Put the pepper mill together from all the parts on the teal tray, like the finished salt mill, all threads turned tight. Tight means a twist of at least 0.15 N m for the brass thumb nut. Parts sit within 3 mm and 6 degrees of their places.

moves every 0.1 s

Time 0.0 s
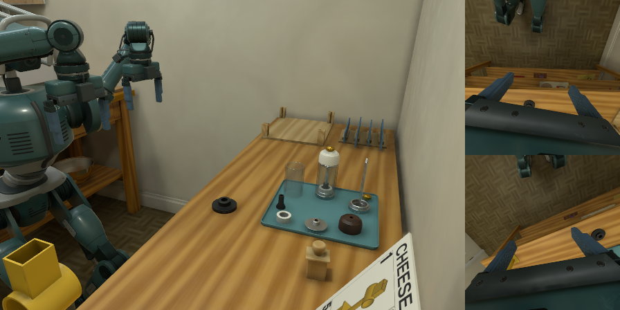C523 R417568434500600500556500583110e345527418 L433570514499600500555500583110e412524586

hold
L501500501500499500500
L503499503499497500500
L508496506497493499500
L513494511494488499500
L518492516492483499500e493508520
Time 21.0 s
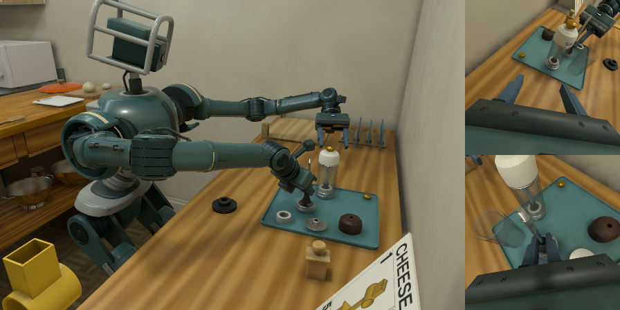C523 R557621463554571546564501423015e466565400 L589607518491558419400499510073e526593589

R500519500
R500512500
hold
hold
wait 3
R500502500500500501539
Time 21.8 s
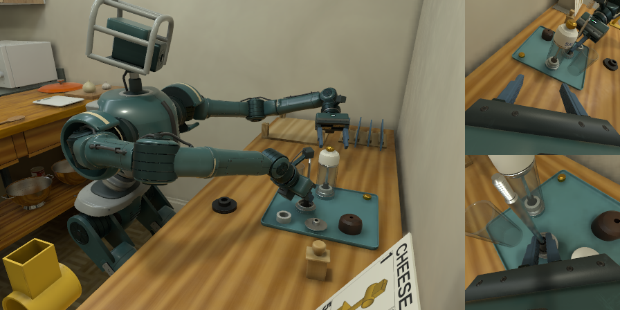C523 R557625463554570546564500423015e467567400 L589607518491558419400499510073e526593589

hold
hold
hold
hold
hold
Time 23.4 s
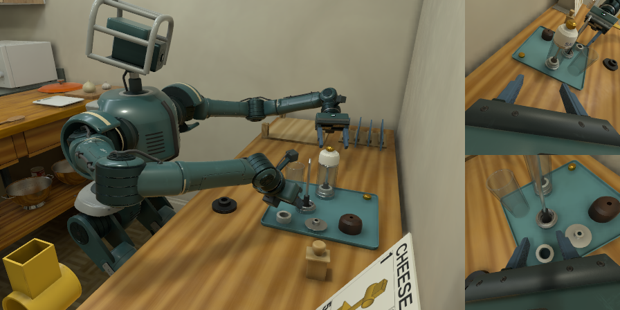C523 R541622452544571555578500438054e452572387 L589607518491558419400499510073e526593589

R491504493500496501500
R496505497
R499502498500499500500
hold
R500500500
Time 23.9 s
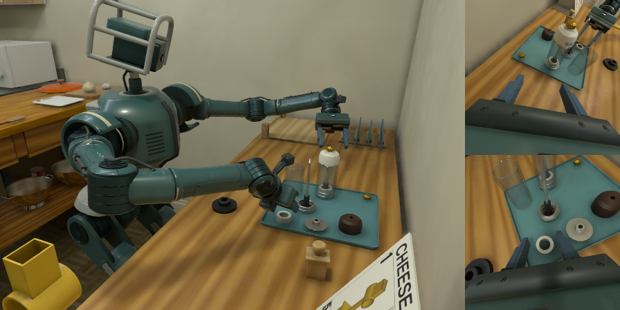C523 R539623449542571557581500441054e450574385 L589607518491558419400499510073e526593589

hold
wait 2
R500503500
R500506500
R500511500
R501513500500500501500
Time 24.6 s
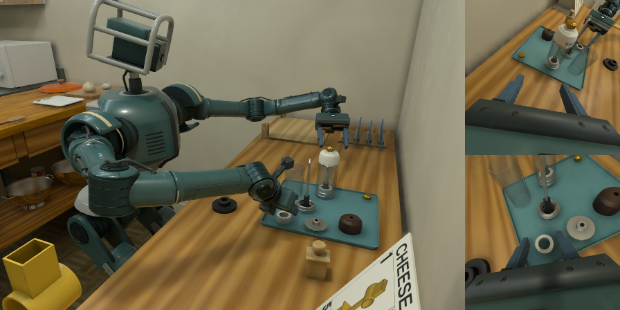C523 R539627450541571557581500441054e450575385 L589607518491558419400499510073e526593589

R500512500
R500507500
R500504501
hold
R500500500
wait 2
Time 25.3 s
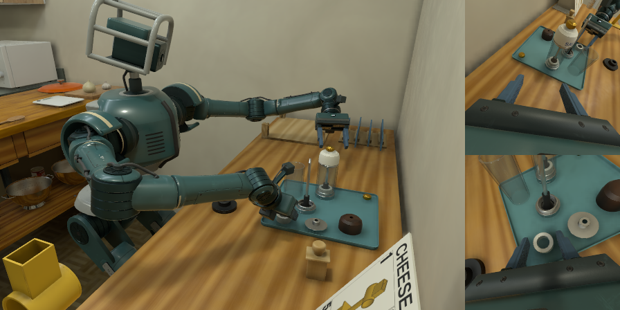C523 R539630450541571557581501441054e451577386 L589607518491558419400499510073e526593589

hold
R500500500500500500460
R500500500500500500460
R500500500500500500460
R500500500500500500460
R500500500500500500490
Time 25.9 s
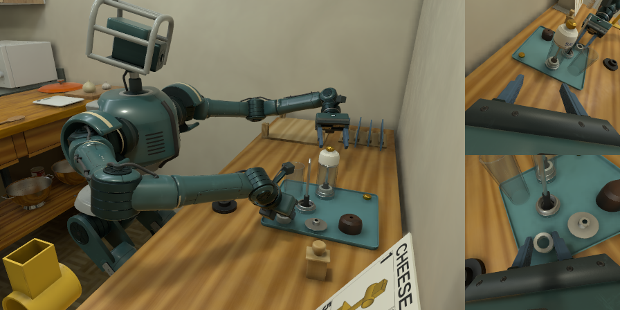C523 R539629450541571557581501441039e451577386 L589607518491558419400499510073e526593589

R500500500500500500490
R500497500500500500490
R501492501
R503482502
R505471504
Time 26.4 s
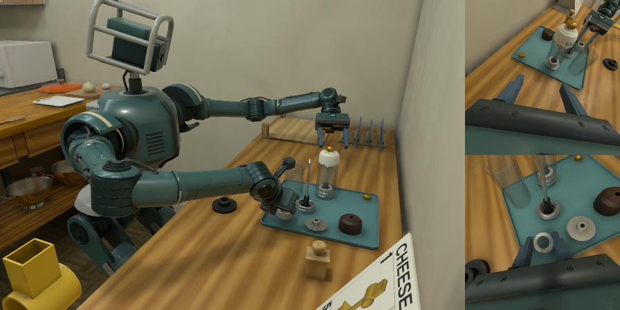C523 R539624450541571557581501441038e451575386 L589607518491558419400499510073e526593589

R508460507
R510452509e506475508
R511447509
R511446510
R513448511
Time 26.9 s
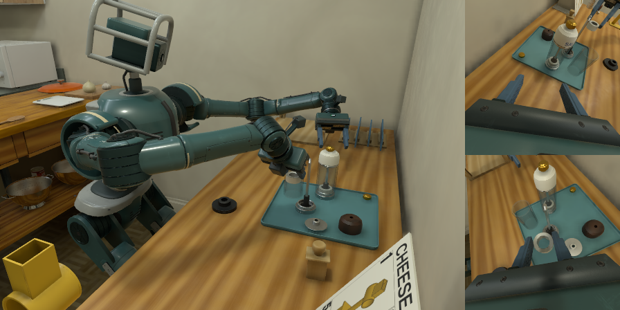C523 R545599455541571557581501441038e455564391 L589607518491558419400499510073e526593589

R516452512
R519462515
R523477518
R521491517
R516498512
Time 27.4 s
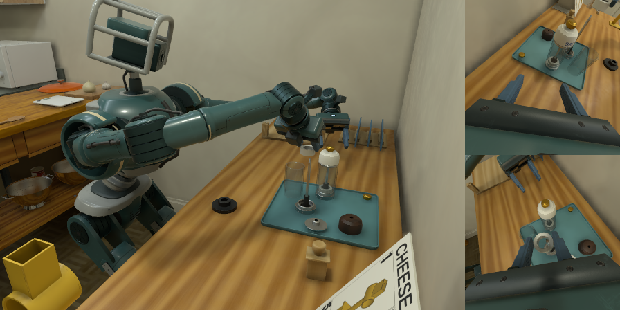C523 R555585463541572557581501441038e465557401 L589608518491558419400499510073e526593589

R509501506
hold
hold
hold
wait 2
R501504500
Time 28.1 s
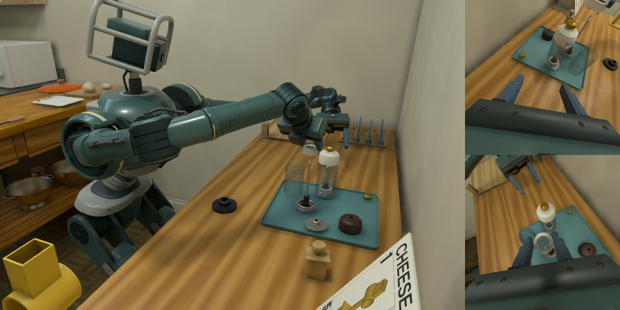C523 R557585464541571557581501441038e466557403 L589607518491558419400499510073e526593589

R502509500500500499500
R502520500
R501529500
R500539500e501514495
R500544499
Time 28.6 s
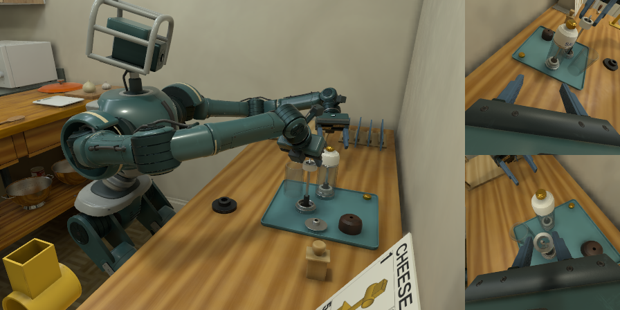C523 R557597464542571557581500441038e467562402 L589607518491558419400499510073e526593589

R500547499
R500546500
R500539500
R500531500
R500521500
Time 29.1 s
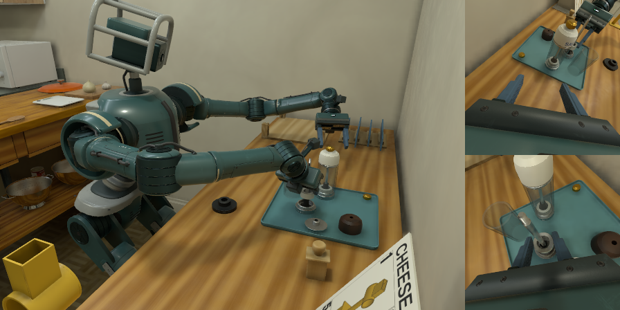C523 R557620464542571557581500441038e468573400 L589607518491558419400499510073e526593589

R500513500
hold
R500502500
hold
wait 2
R499503500
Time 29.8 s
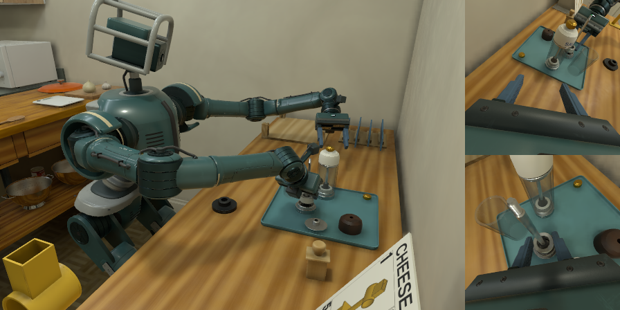C523 R557622464542571557581500441038e468574400 L589607518491558419400499510073e526593589

R499506500
R499508500
R500509500
R500508500
R500507500
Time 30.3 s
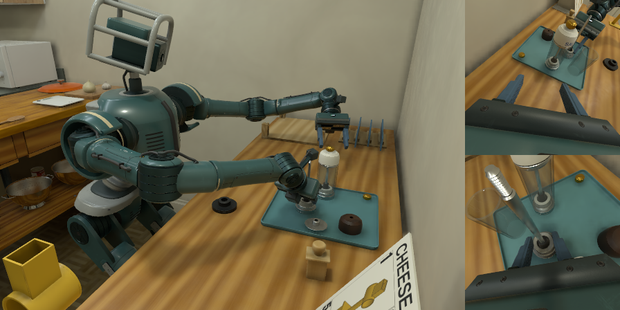C523 R557626464542571557581500441038e468576400 L589607518491558419400499510073e526593589

hold
hold
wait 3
R500502500500500500538
hold
R500502500
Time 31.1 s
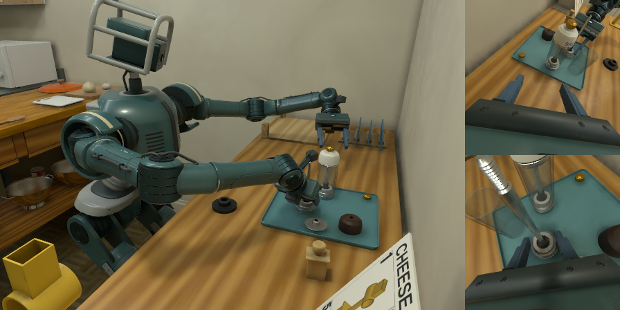C523 R557627464542571557581500441055e468577400 L589608518491558419400499510073e526593589

hold
hold
hold
hold
hold
R499498499500501500500
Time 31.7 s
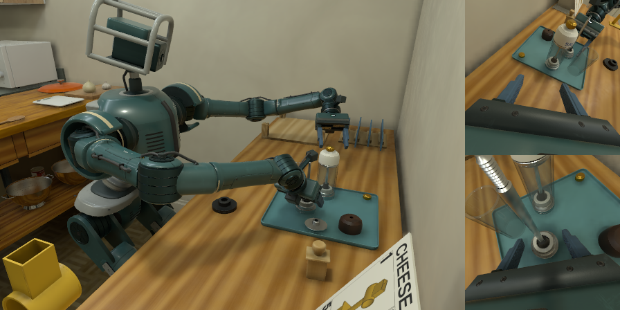C523 R557627464542571557581500441076e468577400 L589607518491558419400499510073e526593589

R496494498500502500500
R490489496500505500500
R484483495501507500500
R476478499501509499500e478467487
R469474506501511499500
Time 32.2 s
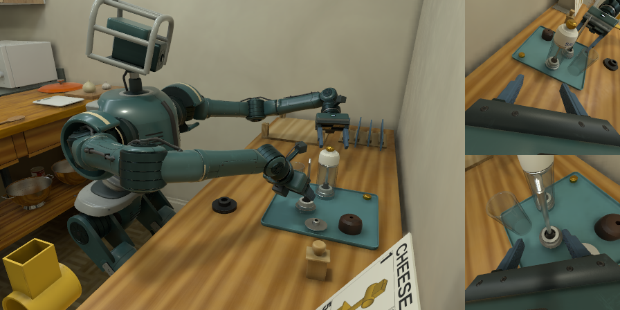C523 R548619463549570552573500431076e462568395 L589608518491558419400499510073e526593589

R471472517501511499500
R482474528500508500500
R498477535499505501500
R512477537499503502500
R520480533
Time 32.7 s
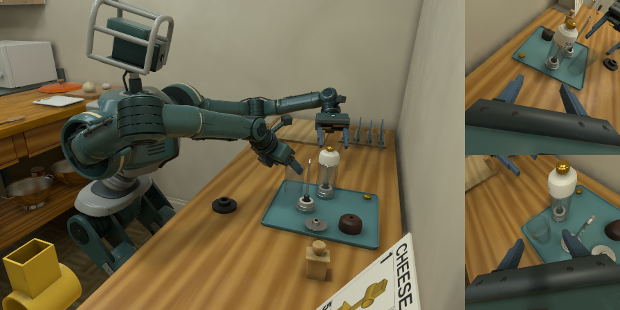C523 R544607476554570546565500424076e461548403 L589607518491558419400499510073e526593589

R520485527500501501500
R517491519
R511497511500501500500
R506501505
R502501502
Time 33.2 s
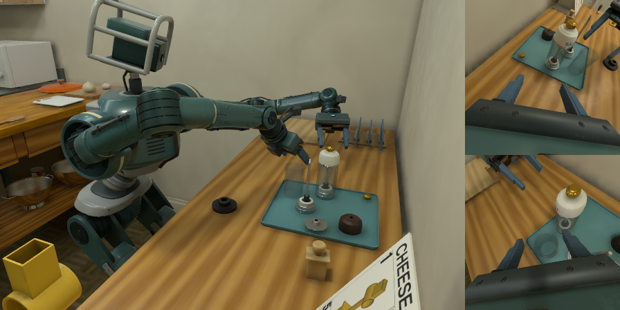C523 R552603485554571545564500423076e468547412 L589607518491558419400499510073e526593589

R500500500500500500500
R500500500
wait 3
R500505500500500500494
R501511500
R501521500
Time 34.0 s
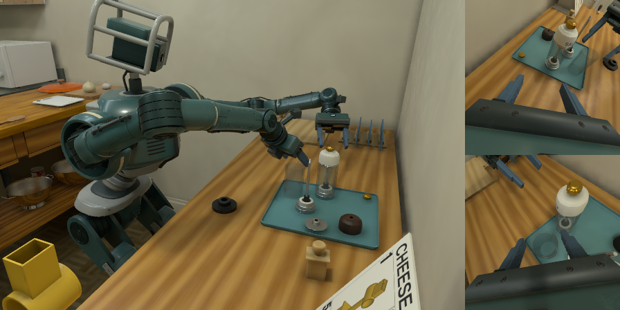C523 R552606486554571545564500423070e469548412 L589607518491558419400499510073e526593589

R500526500
R500523500
R500514500
R500507500
hold
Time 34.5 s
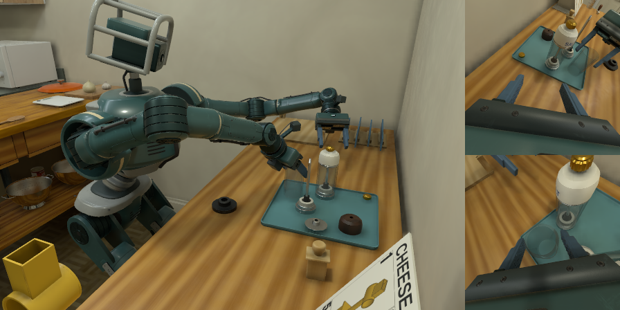C523 R552614486554571545564500423070e471551413 L589607518491558419400499510073e526593589

hold
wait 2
R500500499500500500497
hold
R500500500500500500497
hold
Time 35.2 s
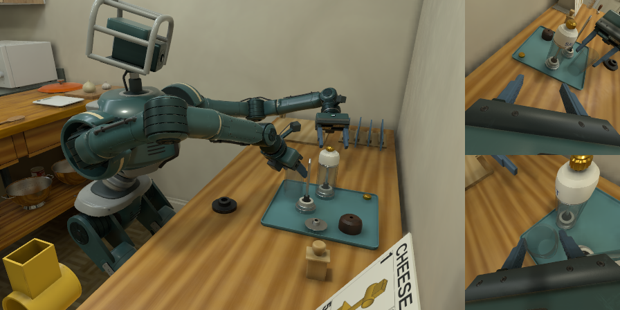C523 R552614485554571545564500423064e471551413 L589607518491558419400499510073e526593589

R500500500500500500497
hold
R500500500500500500497
hold
R500500500500500500497
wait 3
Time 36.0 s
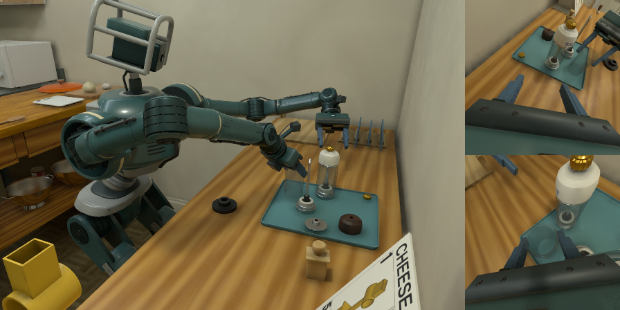C523 R552614486554571545564500423058e471551413 L589607518491558419400499510073e526593589

R500497500
R500491499
R501480497
R502469494
R502458492e490490494
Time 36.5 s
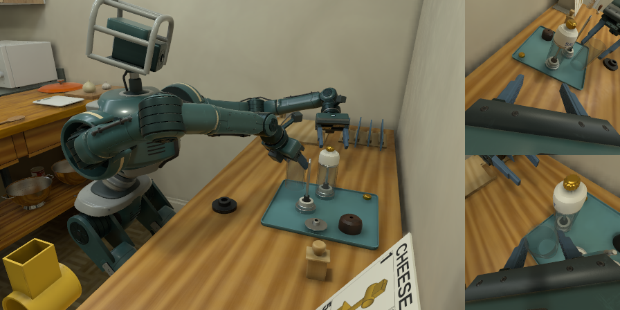C523 R552605484554571545564500423058e469550411 L589607518491558419400499510073e526593589

R503449490e489488495
R503445489e490488496
R504444488e491489498
R504447485e493490500
R505451481e494492500
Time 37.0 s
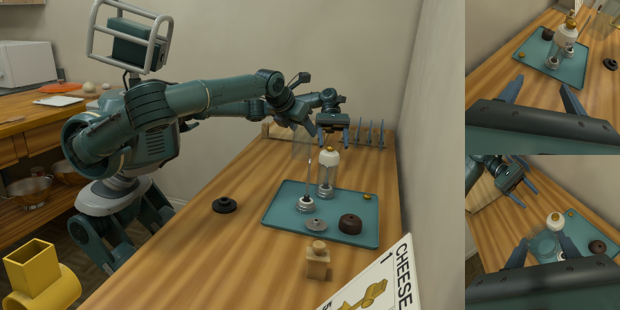C523 R554577477554571545564500423058e464544410 L589608518491558419400499510073e526593589

R506463475e495497497
R506479470e496503493
R506492471e497506492
R505498478e498505493
R503500489e499503496
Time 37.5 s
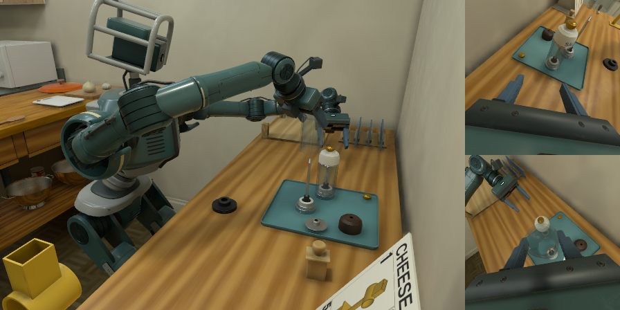C523 R557569464554571545564500423058e462544407 L589607518491558419400499510073e526593589

R501501496e500501499
hold
hold
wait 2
R500504500
R500510500
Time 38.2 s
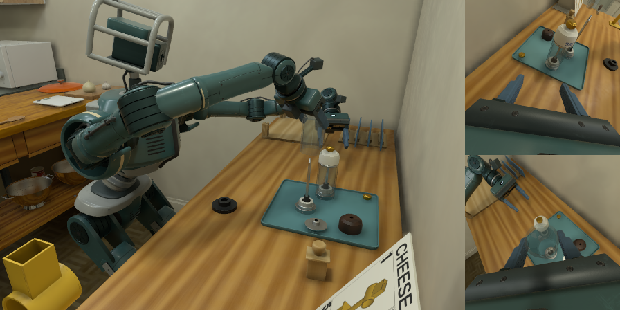C523 R557569463554571545564500423058e462545406 L589607518491558419400499510073e526593589

R500521499
R500530500
R500540500
R500545500
R500548499
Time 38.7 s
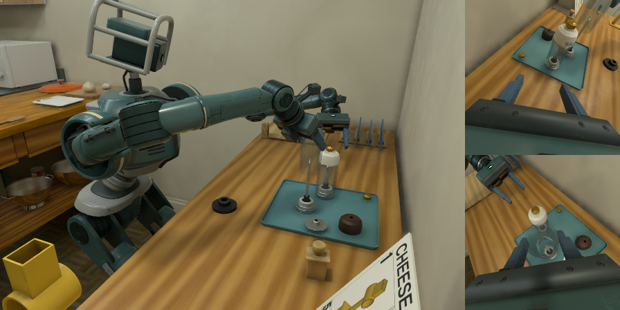C523 R557584463554571545564500423058e463551403 L589607518491558419400499510073e526593589

R500546500
R500539500e503512497
R500531500e502509498
R499522500e502508498
R500513500e501504499
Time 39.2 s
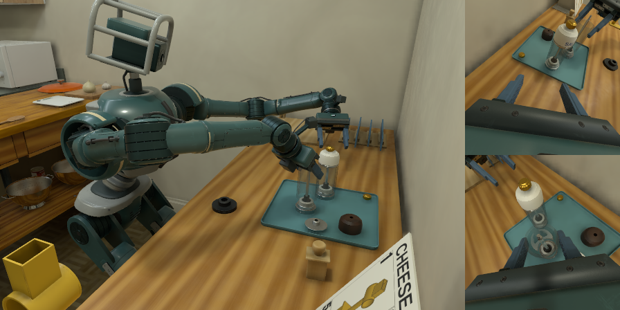C523 R557606463554571545564500423058e464558401 L589607518491558419400499510073e526593589

R500506499
R500502500
hold
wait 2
R500502500
R499506500
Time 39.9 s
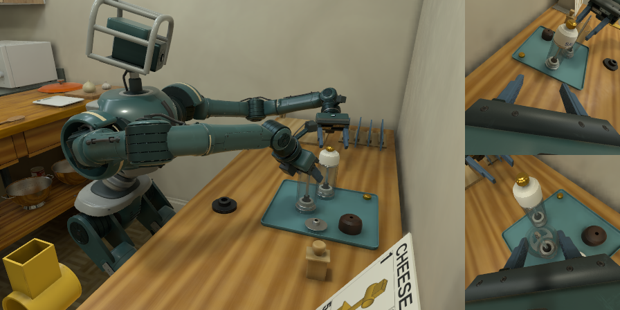C523 R557608463554571545564500423058e464558401 L589607518491558419400499510073e526593589

R499509500
R500508500
R500507500
R500506501
R500504500
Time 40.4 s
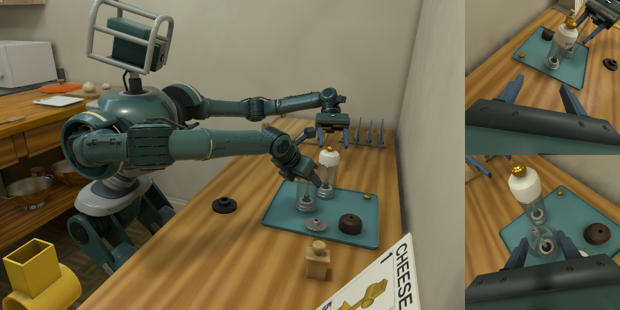C523 R557612464554571545564500423058e465560400 L589607518491558419400499510073e526593589

hold
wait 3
R500501500500500500514
hold
hold
R500500500
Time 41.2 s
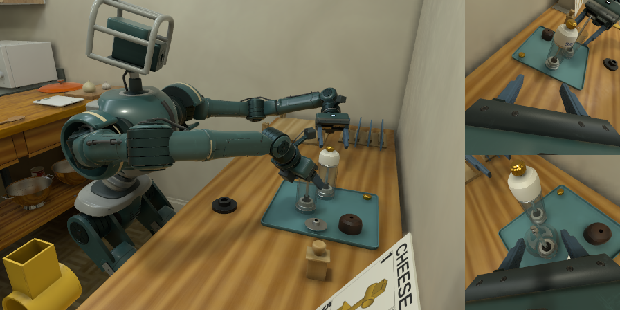C523 R557612463554571545564500423072e465560400 L589607518491558419400499510073e526593589

R498500499
R495501496
R490503490500501500500
R484505483500502499500
R483507474501503499500
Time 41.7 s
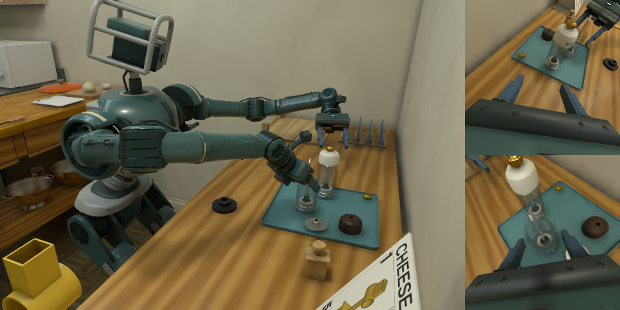C523 R553613460555570544563500422072e461560397 L589607518491558419400499510073e526593589

R487509464501505499500
R497512461500508500500
R511512465500510500500
R520511475500511501500
R523511485499511501500
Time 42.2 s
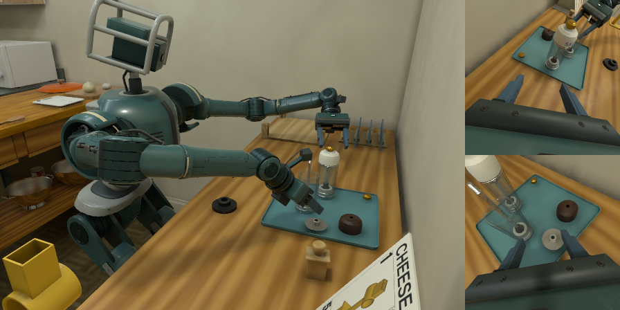C523 R554619442561570537551501414072e455563391 L589607518491558419400499510073e526593589

R518509494499508501500
R511508498
R505507499500502500500e505498505
hold
hold
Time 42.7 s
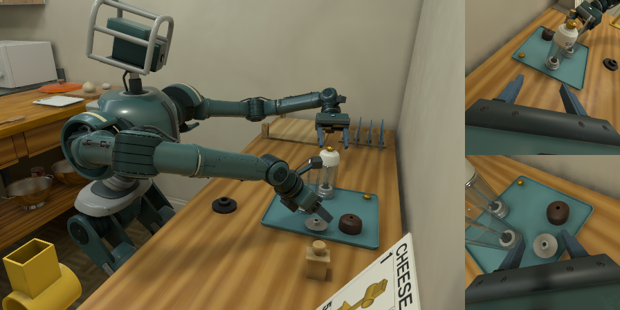C523 R560623441564571531544500410072e460562395 L589607518491558419400499510073e526594589

hold
hold
hold
R500503500500500500464
R500507500
R500512500
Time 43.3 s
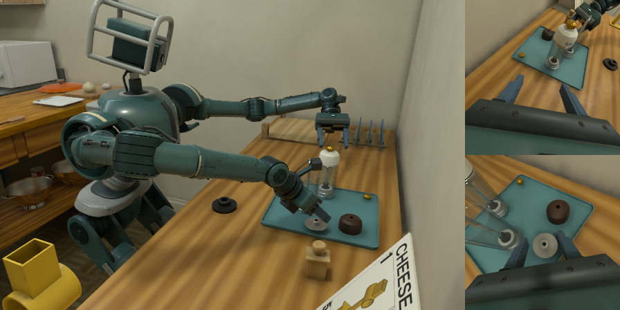C523 R560624441564571531544500410054e460562395 L589607518491558419400499510073e526594589

R500515500
R500513501
R500508501
R500504500
hold
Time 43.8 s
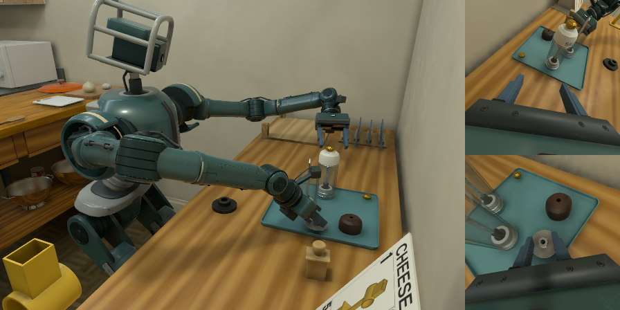C523 R560629441564571531544500410036e461564395 L589607518491558419400499510073e526594589

hold
hold
hold
R500500500500500501464
hold
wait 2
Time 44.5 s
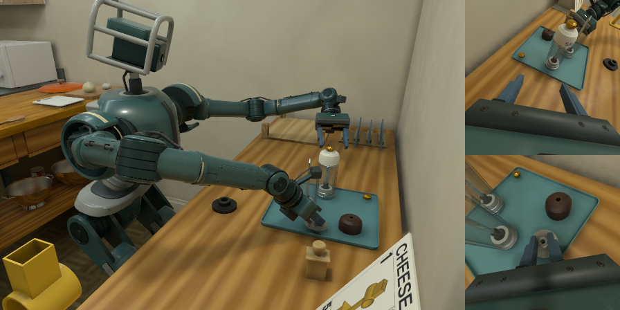C523 R560629441563571531544501410021e461564395 L589607518491558419400499510073e526594589

hold
hold
R500497500
R500491501
R500480502
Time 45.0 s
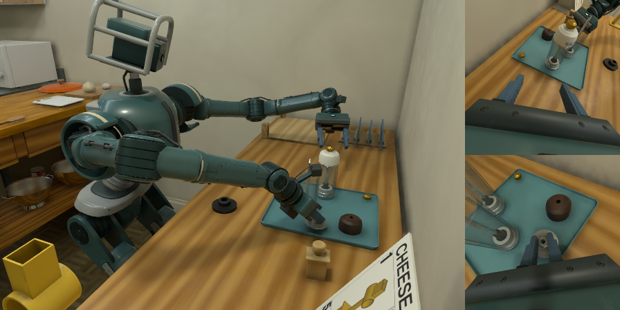C523 R560627441563571531544501410019e461564395 L589607518491558419400499510073e526594589

R500468503
R501457504
R501449505
R500445508
R499444513e496473509
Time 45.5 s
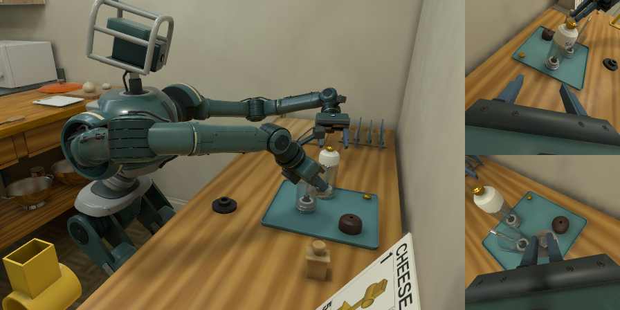C523 R560603444563571531544501410019e458555396 L589607518491558419400499510073e526594589

R499448519
R498452526
R496466531
R495482535
R496495531
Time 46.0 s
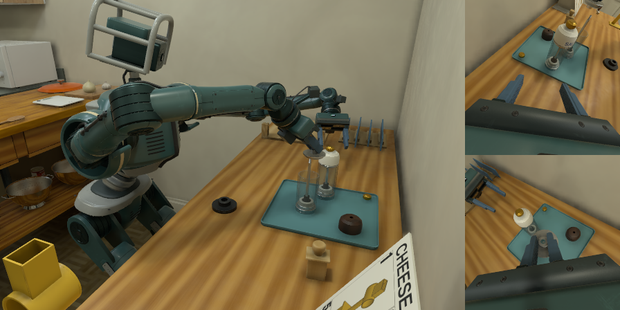C523 R558585459563571531544500410019e459543404 L589607518491558419400499510073e526593589

R497501521
R498501511
hold
hold
hold
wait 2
